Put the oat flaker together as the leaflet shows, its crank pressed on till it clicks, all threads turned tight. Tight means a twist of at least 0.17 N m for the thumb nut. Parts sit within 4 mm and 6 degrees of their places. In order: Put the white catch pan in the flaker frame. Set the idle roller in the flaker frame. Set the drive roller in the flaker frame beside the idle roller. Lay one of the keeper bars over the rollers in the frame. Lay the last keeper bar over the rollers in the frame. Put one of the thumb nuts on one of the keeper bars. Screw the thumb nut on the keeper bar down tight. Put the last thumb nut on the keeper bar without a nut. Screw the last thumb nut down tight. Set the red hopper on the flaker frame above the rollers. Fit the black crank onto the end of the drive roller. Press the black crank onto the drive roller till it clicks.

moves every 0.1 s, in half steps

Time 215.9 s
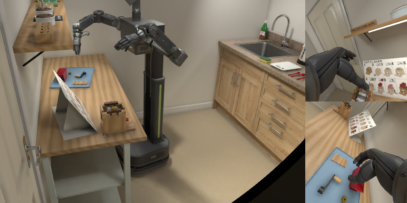C528 R352676783500600500495500400035t512515605i520563605m505563605r492533556l482533550e381622873 L455617628439579494547542578081t513510603i518411604m503410605r489410602l476412586e541645675

hold
hold
hold
hold
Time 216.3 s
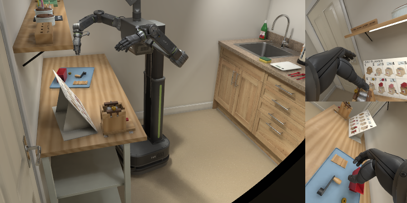C528 R352676782500600500495500400035t512515605i520563605m505563605r492533556l482533550e381622872 L455618627438579494546542578081t513510603i518411604m503410605r489410602l476412586e541645675

hold
hold
hold
R495492503500502500500
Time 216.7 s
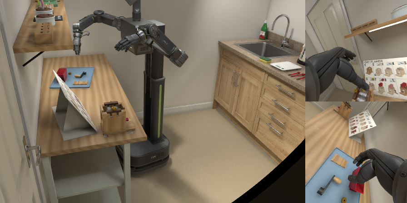C528 R352676782500600500495500400035t512515605i520563605m505563605r492533556l482533550e381622873 L455618627438579494546542578081t513510603i518411604m503410605r489410602l476412586e541645675

R484488505501508502500
R458490516504522502500
R434502527508538505500
R416530547509556504500
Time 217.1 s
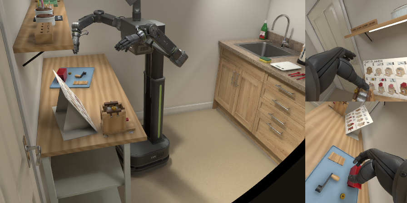C528 R347674784499600502486501401035t512515605i520563605m505563605r492533556l482533550e381622872 L455618627438579494546542578081t513510603i518411604m503410605r489410602l476412586e541645675

R412562563509568504500
R422594572507572503500
R436618568503572501500
R449636555498564501500
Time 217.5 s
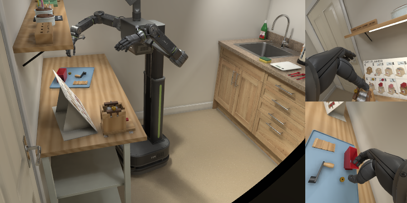C528 R334687793500600506451505413035t512515605i520563605m505563605r492533556l482533550e382625874 L455618627438579494546542578081t513510603i518411604m503410605r489410602l476412586e541645675

R457642536494556501500
R462636514492544502500
R466618498490532504500
R475590490492520502500
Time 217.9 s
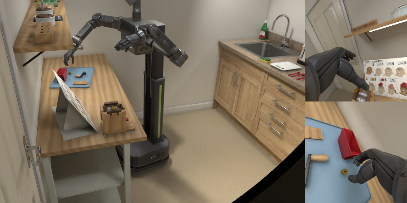C528 R327708797501600502429503429035t512515605i520563605m505563605r492533556l482533550e378630870 L455618627439579494546542578081t513510603i518411604m503410605r489410602l476412586e541645675

R486562490495510503500
R496536493
hold
hold
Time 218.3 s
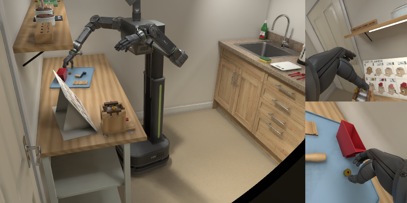C528 R325716795500600500426500432035t512515605i520563605m505563605r492533556l482533550e375633866 L455618627439579494546542578081t513510603i518411604m503410605r489410602l476412586e541645675

hold
R501500502
hold
R501504502
R499514503
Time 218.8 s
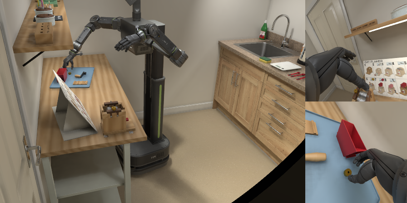C528 R325717795500600500426500433035t512515605i520563605m505563605r492533556l482533550e375633866 L455618627438579494546542578081t513510603i518411604m503410605r489410602l476412586e541645675

R499526503
R500538504
R502540503t500505500i500495500m500495500
R501538502
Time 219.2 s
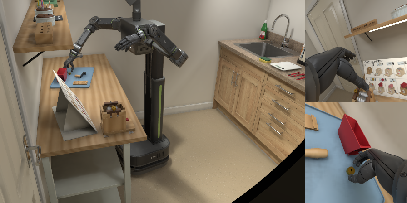C528 R325721796500600500426500433034t512516605i520562605m505562605r492533556l482533550e375636864 L455618627438579494546542578081t513510603i518411604m503410605r489410602l476412586e541645675

R501528502t500505500i500495500m500495500
R501518502t500505500i500495500m500495500
Rt500504500i500495500m500495500
Rt500504500i500495500m500495500
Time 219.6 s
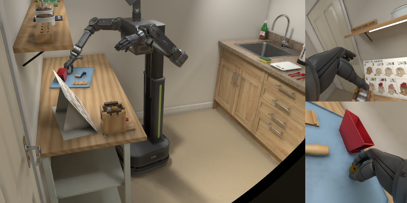C528 R324725796500600500426500433020t512522605i520556606m505555605r492533556l482533550e374637863 L455618627438579494546542578081t513510603i518411604m503410605r489410602l476412586e541645675

Rt500499500i500499500m500495500
Rm500495500
Rt501505499i500497499m500499499
Rt501514497i499494499m500497498r500500498l500500498
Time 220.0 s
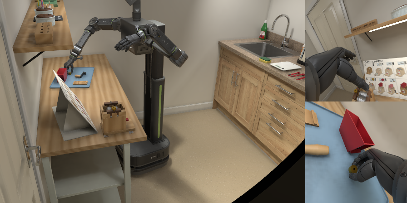C528 R324725796500600500426500433019t512522605i520554605m505552605r492533556l482533550e374638863 L455618627438579494546542578081t513510603i518411604m503410605r489410602l476412586e541645675

hold
Rt501514496i499493498m500495498r500500497
Rt502514496i499491497l501500498
Rt502515496i499490497m500493498r500500498
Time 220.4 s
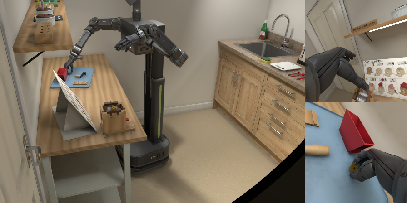C528 R324725796500600500426500433016t512524604i521554606m505552605r492533553l483533548e374638863 L455618627438579494546542578081t513510603i518411604m503410605r489410602l476412586e541645675

R503496501m500493497r500500498l500500498
R501484502t502515495i498490497r500500498l500500498
R502470503t502516495r500500498l500500498
R507452507497502499500t503517495r500500498
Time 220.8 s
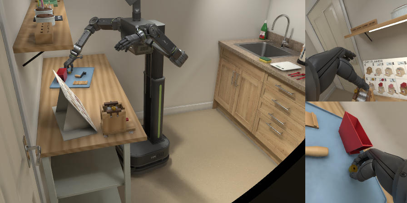C528 R324723796500600500426500432016t512524604i520554605m506552605r492533550l482533545e374637864 L455618627439579494546542578081t513510603i518411604m503410605r489410602l476412586e541645675

R519434512r500500498l500500498
R542412511i498490497m499493497
R564394508498502501500t503518494r499501498l500501499
R578390497t503520493i498489496m499492497l500501499
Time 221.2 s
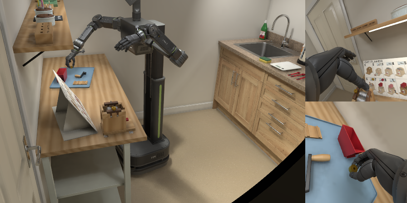C528 R331709797500600499425499434016t512524604i520554606m505552605r492534548l482534544e380633871 L455618627438579494546542578081t513510603i518411604m503410605r489410602l476412586e541645675

R582396485500500500500i498488496
R568418481502498499500r500501499l500501499
R550442486
R529466494
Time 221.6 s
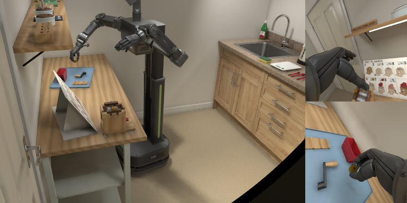C528 R341696795499600500426499433015t512525604i520554606m505551605r492535547l482535543e385630877 L455618627438579494546542578081t513510603i518411604m503410605r489410602l476412586e541645675

hold
Rr500501500
hold
hold
hold
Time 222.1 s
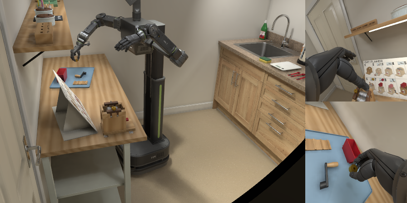C528 R342695794500600500426500433015t512525604i520554606m505551605r492535547l482535543e386630878 L455618627439579494546542578081t513510603i518411604m503410605r489410602l476412586e541645675

B501503502
B502512507
B504526513
B506539520
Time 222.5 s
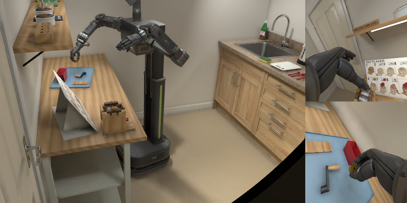C528 R343696789500600499427500432015t512525604i520554606m505551605r492535547l482535543e386630871 L459617624439579492545543578081t513510603i518411604m503410605r489410602l476412586e545645671

B508549526
B508556530
B508559531
B508558530
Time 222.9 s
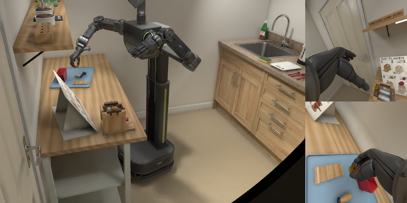C528 R352695754500600500433500426015t512525604i520554606m505551605r492535547l482535543e387630842 L481618599439579488538542582081t513510603i518411604m503410605r489410602l476412586e562645656

B508553528
B507545524
Rt502519493m500493497r500501500 B506534518
B504521511
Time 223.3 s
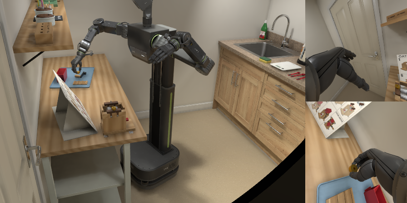C528 R362695727500600500438500421015t512525604i520554606m505551605r492536547l482535543e391630818 L502618581440579484532542585081t513510603i518411604m503410605r489410602l476412586e578645644

B502510505
B503510505
B507520511
B512534519
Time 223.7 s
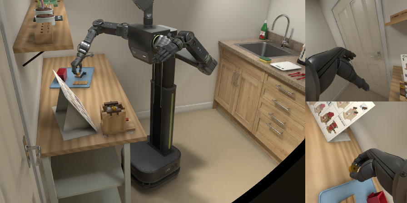C528 R363696722500600499440499420015t512525604i520554605m505551605r492536547l482535543e391630810 L506616580441579482531543585081t513510603i518411604m503410605r489410602l476412586e583645640

B516546525
B519555529
B520559532
B519558532
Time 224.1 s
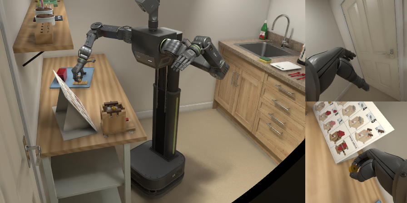C528 R375695686500600500447500415015t512525604i520554605m505551605r492536547l482535543e394630779 L529618556442579478523542588081t513510603i518411604m503410605r489410602l476412586e599645626

B518553529
B516546525
B512536520
B508524513
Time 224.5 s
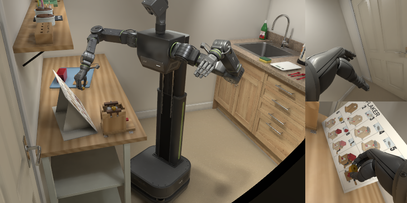C528 R387695658500600500453500412015t512525604i520554605m505551605r492536547l482535543e399630752 L551618540444579474517542589081t513510603i518411604m503410605r489410602l476412586e615645615

hold
hold
hold
hold
